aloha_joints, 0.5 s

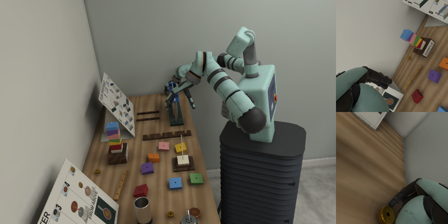R joints 78 62 -76 71 89 -50 40, 669 -319 895, 0 0 -100, 99 11 0, 24, tips 12 14 105, 13 64 105, 5 37 62. L joints 100 137 -42 133 152 -125 85, 247 420 1222, -9 20 -98, -93 -37 1, 81, tips 13 10 103, 18 -89 104, 3 -90 105. Torso joints 223. Base. Camera -175 1335 1748, 41 -78 -47, -90 -42 -9
[1.742, 2.392, -0.727, 2.316, 2.649, -2.186, 1.486, 1.00, 0.013, 0.010, 0.103, 0.018, -0.089, 0.104, 0.003, -0.090, 0.105, 1.364, 1.087, -1.326, 1.236, 1.558, -0.872, 0.703, 0.30, 0.012, 0.014, 0.105, 0.013, 0.064, 0.105, 0.005, 0.037, 0.062, 0.223, 0.000, 0.000, 0.000]

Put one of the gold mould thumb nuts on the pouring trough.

[1.741, 2.392, -0.727, 2.316, 2.649, -2.186, 1.486, 1.00, 0.013, 0.010, 0.103, 0.018, -0.089, 0.104, 0.003, -0.090, 0.105, 1.365, 1.085, -1.326, 1.234, 1.557, -0.874, 0.705, 0.20, 0.012, 0.020, 0.105, 0.013, 0.060, 0.105, 0.005, 0.037, 0.062, 0.223, 0.000, 0.000, -0.001]
